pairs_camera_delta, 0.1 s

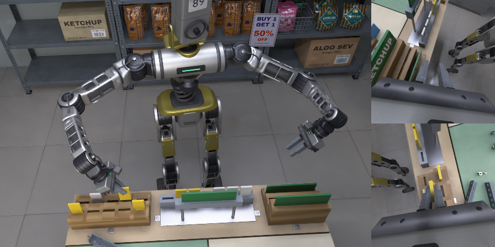R -235 251 1328, 51 57 64, 4 73 -68, 7. L 412 105 1375, -62 60 51, -14 -73 67, 24. Base. Camera 1322, -2 -68 -74

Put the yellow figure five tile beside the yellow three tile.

R: position x=+49 y=-5 z=+12 rotation rx=+0.1 ry=+0.0 rz=-0.1 grip=-7 | L: position x=+0 y=+0 z=+0 | base forward=+0 left=+0 turn_left=+0.0
